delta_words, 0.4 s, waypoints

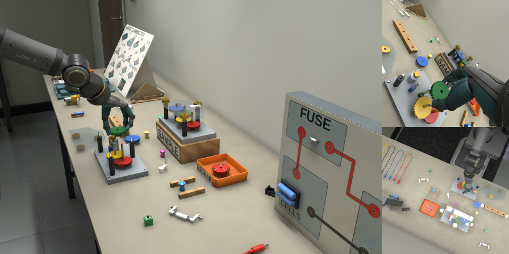R -208 406 930, 0 100 0, 73 0 68, 41, tips 13 11 105, 18 65 106, 3 64 105. Base. Camera 1321, 0 40 92, 100 1 0

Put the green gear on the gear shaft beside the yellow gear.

R left 8 down 14 away 12 tipaway 0 close 14t501512499i500492499m500495499 B500500500
